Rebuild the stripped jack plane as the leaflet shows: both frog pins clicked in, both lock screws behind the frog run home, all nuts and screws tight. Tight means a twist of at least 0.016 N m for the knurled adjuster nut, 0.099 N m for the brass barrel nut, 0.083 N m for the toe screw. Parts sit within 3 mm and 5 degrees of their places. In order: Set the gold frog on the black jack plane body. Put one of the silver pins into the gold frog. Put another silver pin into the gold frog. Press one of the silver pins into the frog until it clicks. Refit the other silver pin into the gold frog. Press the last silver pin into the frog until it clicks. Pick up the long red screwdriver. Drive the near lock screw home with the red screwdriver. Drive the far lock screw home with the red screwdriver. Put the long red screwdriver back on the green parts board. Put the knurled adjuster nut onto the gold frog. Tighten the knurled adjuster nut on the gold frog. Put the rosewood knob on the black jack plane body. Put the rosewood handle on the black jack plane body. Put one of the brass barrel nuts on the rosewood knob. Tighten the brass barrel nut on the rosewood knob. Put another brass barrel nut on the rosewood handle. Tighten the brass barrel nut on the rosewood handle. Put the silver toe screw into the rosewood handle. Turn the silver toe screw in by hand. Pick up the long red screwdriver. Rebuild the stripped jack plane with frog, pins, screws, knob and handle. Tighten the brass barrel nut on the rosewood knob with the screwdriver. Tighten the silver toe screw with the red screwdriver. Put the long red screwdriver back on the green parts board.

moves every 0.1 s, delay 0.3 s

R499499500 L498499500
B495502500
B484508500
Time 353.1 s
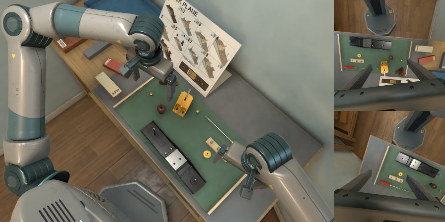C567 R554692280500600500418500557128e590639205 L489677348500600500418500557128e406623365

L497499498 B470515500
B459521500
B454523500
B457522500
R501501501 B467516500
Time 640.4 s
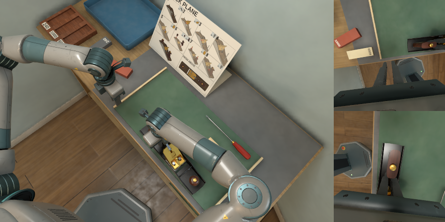C567 R494746319500600500579500562009e553662259 L449716355500600500566500425017e365653367

R500499498500511500510
R500499499500504500505
hold
hold
R500500499500497500500
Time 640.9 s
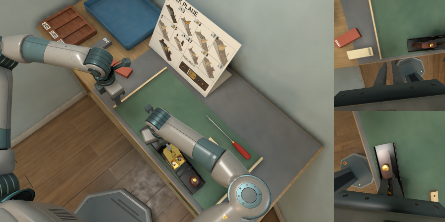C567 R494746319500600500594500534018e552661259 L449716355500600500566500425017e365653367

R501500497500480500500
R502500497500464500500
R498499499500466500500e499505503
R495499500
R499499495
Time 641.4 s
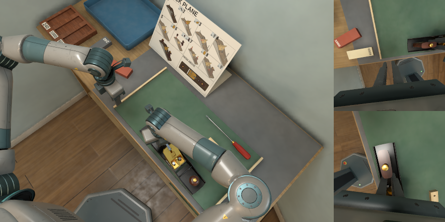C567 R494746319500600500592500538014e553661259 L449716355500600500566500425017e365653367

R506499488
R511499489
R511499495
R502499506
R493500514
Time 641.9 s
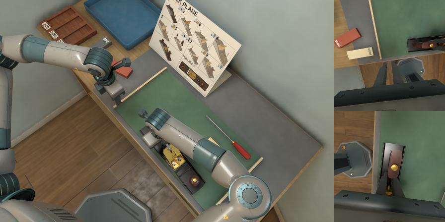C567 R495746318500600500577500564015e553662258 L449716355500600500566500425017e365653367

R487500511
R488500503
R498499491
R506499484
R512499487
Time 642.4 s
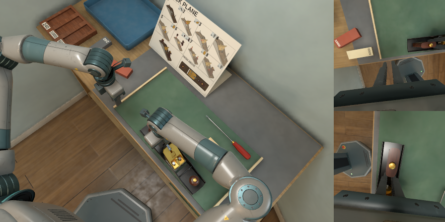C567 R495746319500600499577500564014e553663259 L449716355500600500566500425017e365653367

R511499495
R502499506e496499505
R493500514
R487500511
R489499503
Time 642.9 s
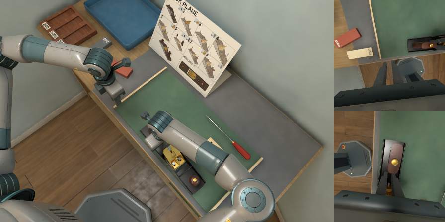C567 R496746317500600500577500563014e555663257 L449716355500600500566500425017e365653367

R498499491
R507499484
R512499487
R511499494
R502499506
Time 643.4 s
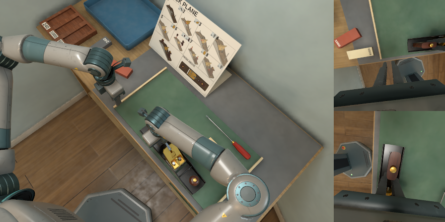C567 R494746319500600500577500563014e552662260 L449716355500600500566500425017e365653367

R493500514
R492500509
R496499501
R500499495
R501499494
